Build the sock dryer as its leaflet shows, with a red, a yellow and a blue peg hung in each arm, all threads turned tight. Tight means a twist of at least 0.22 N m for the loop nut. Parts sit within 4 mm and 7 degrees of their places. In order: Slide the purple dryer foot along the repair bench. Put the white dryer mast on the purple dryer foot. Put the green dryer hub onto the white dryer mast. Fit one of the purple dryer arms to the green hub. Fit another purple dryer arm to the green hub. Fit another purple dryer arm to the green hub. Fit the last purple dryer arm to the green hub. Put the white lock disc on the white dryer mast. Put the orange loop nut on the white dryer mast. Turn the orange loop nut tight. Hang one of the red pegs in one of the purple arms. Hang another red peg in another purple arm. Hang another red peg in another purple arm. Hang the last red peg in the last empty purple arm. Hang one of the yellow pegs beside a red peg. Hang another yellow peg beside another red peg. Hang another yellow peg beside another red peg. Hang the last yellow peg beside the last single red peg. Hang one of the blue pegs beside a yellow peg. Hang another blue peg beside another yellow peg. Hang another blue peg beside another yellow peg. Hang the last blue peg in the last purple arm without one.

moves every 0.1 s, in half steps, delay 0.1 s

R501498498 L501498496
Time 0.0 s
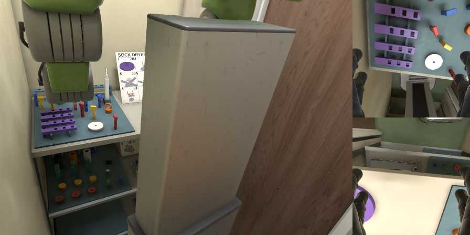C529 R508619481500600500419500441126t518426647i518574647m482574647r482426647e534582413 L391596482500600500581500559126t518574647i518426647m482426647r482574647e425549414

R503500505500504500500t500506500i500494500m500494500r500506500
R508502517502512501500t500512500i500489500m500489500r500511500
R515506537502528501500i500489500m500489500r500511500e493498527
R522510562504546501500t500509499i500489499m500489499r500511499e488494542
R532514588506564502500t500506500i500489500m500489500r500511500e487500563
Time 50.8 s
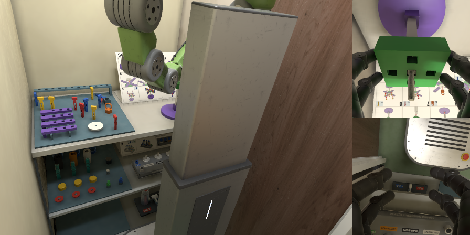C529 R544699484510598482421497439050t518467647i518533647m482533647r482467647e571594442 L519607541485593533409500459090t518553647i518447647m482447647r482553647e497574455

hold
hold
L499486496
L499464496
L500454498
L500462498
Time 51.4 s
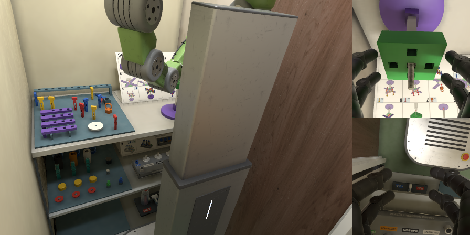C529 R544699484510598482421497439050t518467647i518533647m482533647r482467647e571594442 L519603541485593533409500459091t518553647i518447647m482447647r482553647e497573455

L498476498
hold
hold
L499498496
hold
L501494496t500493500i500505500m500505500r500495500
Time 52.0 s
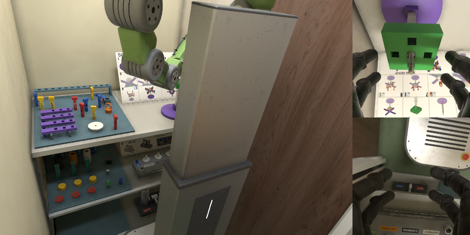C529 R544699484510598482421497439050t518467647i518533647m482533647r482467647e571594442 L519599541485593533409500459091t518553647i518447647m482447647r482553647e498571456

L500484498t500488500i500511500m500511500r500489500
L495470495500498500500t500488500i500511500m500512500r500488500
L487454490500496500500i500512500m500512500r500488500
L470454480498490500500t500496500i500512500m500512500r500488500
L448470467496482498500t500497500i500512500m500512500r500488500
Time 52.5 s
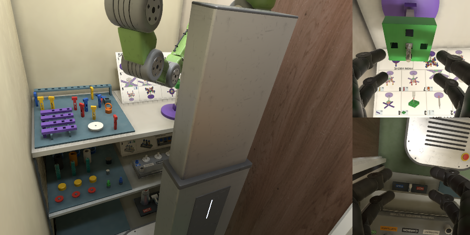C529 R544699484510598482421497439050t518467647i518533647m482533647r482467647e571594442 L516591539484593532410500456064t518540647i518461647m482461647r482538647e497568457

L423494454494472497500t500495500i500512500m500512500r500488500
L401514443493464495500t500490500i500505500m500505500r500495500
Re500502500 L387528437491460495500t500488500i500506500m500505500r500495500e444504446
Re500504500 L381532434491458495500t500497500i500506499m500506499r500494499e443494438
Re500504500 L380534430491458495500t500490497i500521494m500521494r500479494e446492435
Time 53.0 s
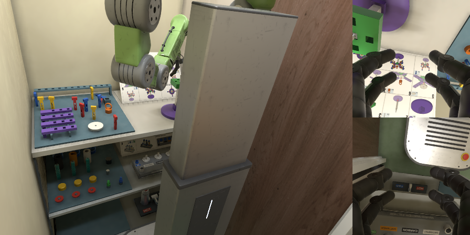C529 R544699484510598481421496439050t518467647i518533647m482533647r482467647e571594442 L491594525480596521428501431040t518529647i518473647m482473647r482527647e485570446

L380534430493458493500t500497500i500502500m500502500r500498500e451502439
Re500500502 L380534430493456493500t500489497i500510497m500509497r500491497e457504442
L380534432493456493500t500501502i500491503m500491503r500509503e462510449
L382536432495458493500t500502501e468512453
L382534432495458493500i500492502
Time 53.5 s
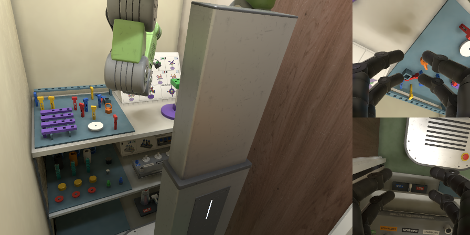C529 R544699484510598482421497439050t518467647i518533647m482533647r482467647e571594441 L460603508482598509459501409030t518524646i518478646m482478646r482522646e474572431

L380534430495456493500
L380534430497456492500
L382534432497458492500
L380536430497458492500
L382534430499458492500
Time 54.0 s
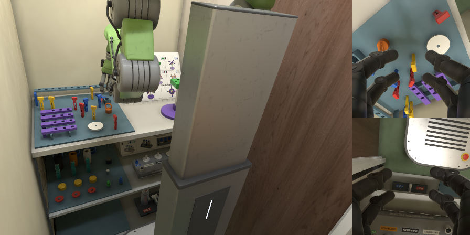C529 R544699484510598482421497439050t518467647i518533647m482533647r482467647e571594441 L429612490489599501496500400036t518526647i518474647m482475647r482525647e467576425

L382534430499458494500
L382536430499458494500
L380538430501456492500
L387546435503460492500
L399560441503464494500e454512500
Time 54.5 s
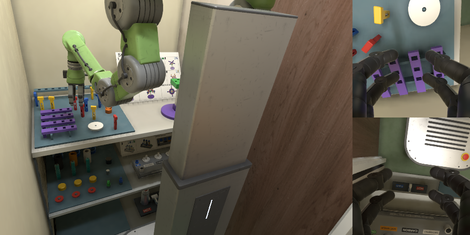C529 R544699484510598482421497439050t518467647i518533647m482533647r482467647e571594441 L399622473498600499533500405036t518526647i518474647m482475647r482525647e456580425

L420568451502472498500
L444568467502480500500
L468556480502488500500
L489538491
L499520496500498502500
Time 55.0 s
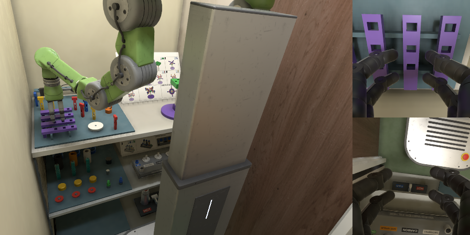C529 R543699484510598482421497439050t518467647i518533647m482533647r482467647e571594441 L385637466501600500547500412036t518526647i518474647m482475647r482525647e450583425

hold
hold
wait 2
L502500500
L504498501
L504498501
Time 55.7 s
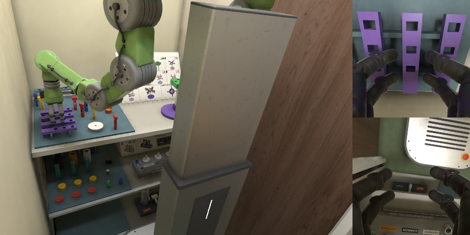C529 R543699484510598482421497439050t518467647i518533647m482533647r482467647e571594441 L385639466500600500548500412036t518526647i518474647m482475647r482525647e450583425

hold
hold
hold
L502512498
L502526496
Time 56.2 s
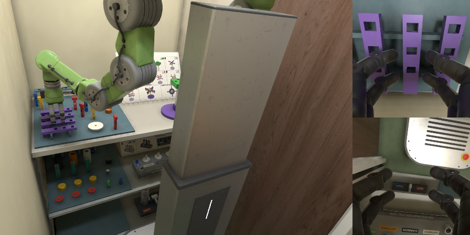C529 R544699484510598482421497439050t518467647i518533647m482533647r482467647e571594441 L385639466500600500548500412036t518526647i518474647m482475647r482525647e450583425

L502526496
L500516498
L500506500
hold
hold
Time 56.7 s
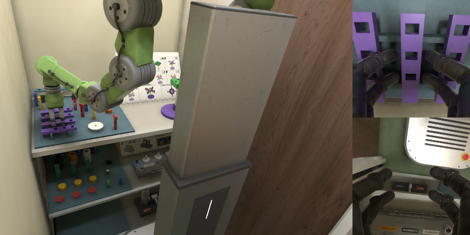C529 R544699484510598482421497439050t518467647i518533647m482533647r482467647e571594441 L385644466500600500548500412036t518526647i518474647m482475647r482525647e450584425

hold
Lt500495500i500505500m500506500r500494500
hold
Lt500495500i500505500
Lt500495500i500505500m500506500r500494500
Lt500495500i500505500m500501500r500499500
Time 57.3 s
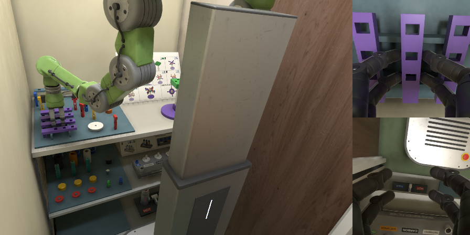C529 R544699484510598482421497439050t518467647i518533647m482533647r482467647e571594441 L385644466500600500548500412025t518520647i518479647m482480647r482520647e451584425

Lt500495498i500508498m500509497r500491497
Lt500485494i500522491m500523490r500477490
Lt500478489i500532483m500534482r500467482
L502494498t500480491i500529486m500530485r500470485
L502484498i500528487m500529486
L506470499500502500500i500528486m500530485
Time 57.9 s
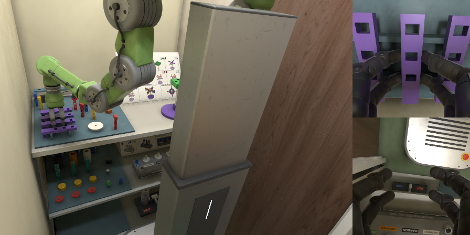C529 R543699484510598482421497439050t518467647i518533647m482533647r482467647e571594441 L386643466500600500548500412020t518518646i518482646m482482646r482518646e451584425

L510454501500504500500t500480491i500529486r500470485
L525450509500508500500
L548456518500516500500
L575464530500524500500
L598464539500532500500
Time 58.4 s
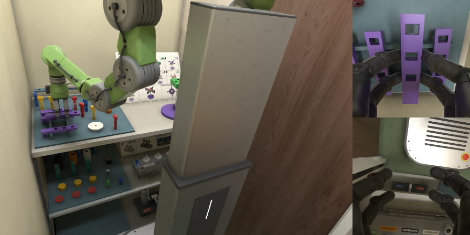C529 R543699484510598482421497439050t518467647i518533647m482533647r482467647e571594441 L395632469500600501537501407020t518518646i518482646m482482646r482518646e456583424

L615462545498538500500
L623462546498540500500
L625462548500540498500
L625462548500542498500
L627460551500542498500
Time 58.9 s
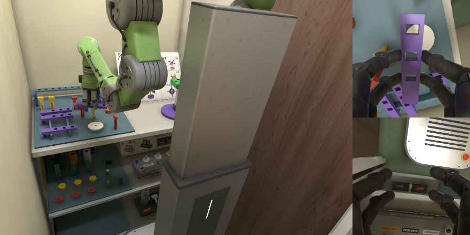C529 R544699484510598482421497439050t518467647i518533647m482533647r482467647e571594441 L426622482499600500503500400020t518518646i518482646m482482646r482518646e468581420

Re500500498 L627462549500542498500e520472501
Re501500496 L627462549500542498500e518460504
Re502500498 L627462549500542498500e515454512
Re500500498 L625460548500542498500e513458522
Re502500500 L625460548500542498500e514460532
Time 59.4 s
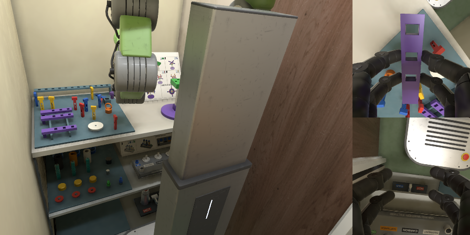C529 R544699484510598482421497439050t518467647i518533647m482533647r482467647e571595441 L459612495498600500465499406020t518518646i518482646m482482646r482518646e472572422

Re502500500 L627460551500542498500e517460541
L627460551500542498500e522464551
Re498500502 L627460551501542496500e529466556
L627460549501542496500
L625458548502542498500
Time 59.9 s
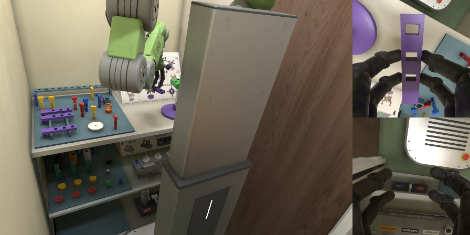C529 R544699484510598482421497439050t518467647i518533647m482533647r482467647e571595441 L491602508499600499433499425020t518518646i518482646m482482646r482518646e479562435

L625458548502542498500
Re500502500 L621460546502540498500e552454563
Re498496502 L615462545502538498500e553450559
L596470537502532498500
L573484528502524498500
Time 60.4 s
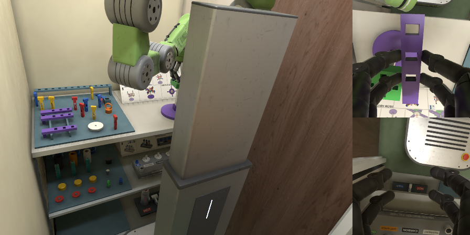C529 R544699484510598482421497439050t518467647i518533647m482533647r482467647e571594442 L521593520498600500412499452020t518518646i518482646m482482646r482518646e493551451

L546500516502516498500
L523508507
L506510501
hold
hold
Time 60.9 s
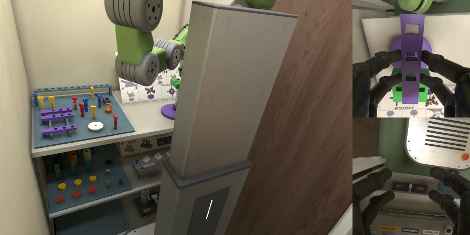C529 R544699484510598482421497439050t518467647i518533647m482533647r482467647e571594442 L528594522499600501409499458020t518518646i518482646m482482646r482518646e496551454

L498500498500500498500
hold
hold
L499506496
L499514496498502500500
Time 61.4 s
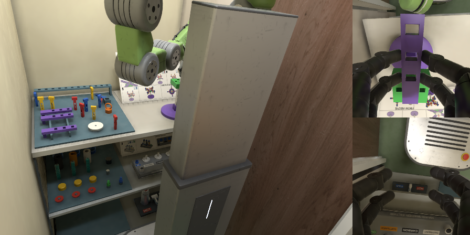C529 R544699484510598482421497439050t518467647i518533647m482533647r482467647e571594442 L528595522500600501409500458020t518518646i518482646m482482646r482518646e496551454

L499518496
L500516498
L500514498
L498512498
L499506496
